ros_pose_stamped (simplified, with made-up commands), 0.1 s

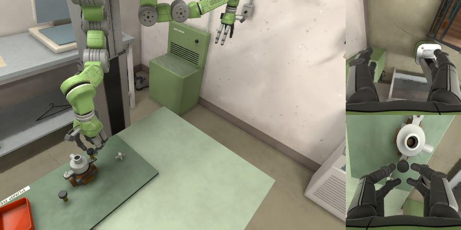R 297 -471 122, 0 0 -100, -99 -16 0, 31, tips 19 -23 146, 18 24 146, -18 15 144, -18 -13 143. L 418 474 287, 0 0 -100, 0 -100 0, 126, tips 18 74 147, 18 -74 147, -18 -74 147, -18 74 147. Base. Camera 775 -781 745, -35 67 -65, 85 52 8
right_pose: {position: {x: 0.2975, y: -0.4709, z: 0.1223}, orientation: {x: 0.761, y: -0.648, z: 0.000, w: 0.001}}
right_gripper: {position: 0.0310}
right_thumb: {thumb_x: 0.0187, thumb_y: -0.0233, thumb_z: 0.1462}
right_index: {index_x: 0.0184, index_y: 0.0237, index_z: 0.1460}
right_middle: {middle_x: -0.0184, middle_y: 0.0146, middle_z: 0.1435}
right_ring: {ring_x: -0.0184, ring_y: -0.0131, ring_z: 0.1433}
left_pose: {position: {x: 0.4179, y: 0.4741, z: 0.2870}, orientation: {x: 1.000, y: 0.000, z: -0.001, w: 0.001}}
left_gripper: {position: 0.1261}
left_thumb: {thumb_x: 0.0184, thumb_y: 0.0740, thumb_z: 0.1466}
left_index: {index_x: 0.0184, index_y: -0.0741, index_z: 0.1465}
left_middle: {middle_x: -0.0184, middle_y: -0.0741, middle_z: 0.1465}
left_ring: {ring_x: -0.0184, ring_y: 0.0741, ring_z: 0.1465}
base: {forward: 0.0000, left: 0.0000, turn_left: 0.000}

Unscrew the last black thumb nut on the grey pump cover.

right_pose: {position: {x: 0.3067, y: -0.4721, z: 0.1229}, orientation: {x: 0.560, y: -0.828, z: 0.000, w: 0.001}}
right_gripper: {position: 0.0304}
right_thumb: {thumb_x: 0.0187, thumb_y: -0.0231, thumb_z: 0.1464}
right_index: {index_x: 0.0184, index_y: 0.0228, index_z: 0.1468}
right_middle: {middle_x: -0.0184, middle_y: 0.0226, middle_z: 0.1465}
right_ring: {ring_x: -0.0184, ring_y: -0.0232, ring_z: 0.1463}
left_pose: {position: {x: 0.4180, y: 0.4740, z: 0.2870}, orientation: {x: 1.000, y: 0.000, z: -0.001, w: 0.001}}
base: {forward: 0.0001, left: -0.0001, turn_left: 0.000}
